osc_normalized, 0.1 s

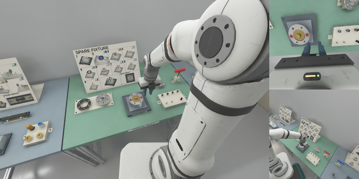R 418 71 969, 0 1 -100, 29 -96 -1, 26. Camera 1 150 1489, 65 0 -76, 0 -100 0

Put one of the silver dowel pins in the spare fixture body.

[-0.006, -0.145, -0.018, -0.006, -0.001, 0.001, 0.60]
